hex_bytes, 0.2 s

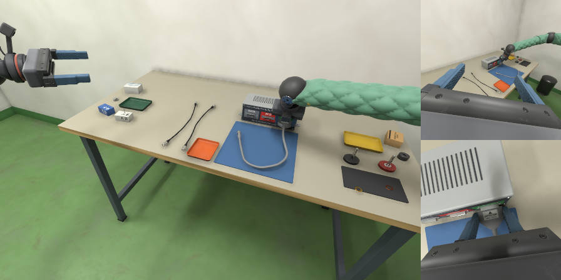R 306 476 737, 19 87 45, 93 0 -38, 52. L -341 194 577, 91 10 41, 38 21 -90, 110. Camera 526, 0 61 79, 100 0 0

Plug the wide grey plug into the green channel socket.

8047F380E7F980E7F94F78018007F9801800800000
